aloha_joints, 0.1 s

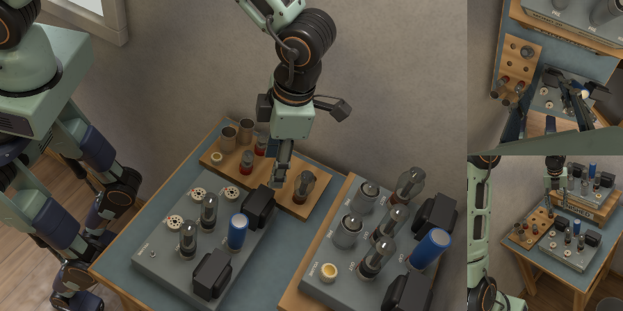R joints -6 35 -21 88 14 59 -34, 568 -84 192, 0 0 -100, 26 -97 0, 61. Torso joints 375. Base. Camera 545 -605 833, -7 63 -78, 97 21 8
[-0.102, 0.618, -0.370, 1.542, 0.249, 1.025, -0.592, 0.44, 0.375, 0.000, 0.000, 0.000]

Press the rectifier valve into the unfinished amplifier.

[-0.112, 0.723, -0.328, 1.396, 0.257, 1.056, -0.592, 0.44, 0.375, 0.000, 0.000, 0.000]
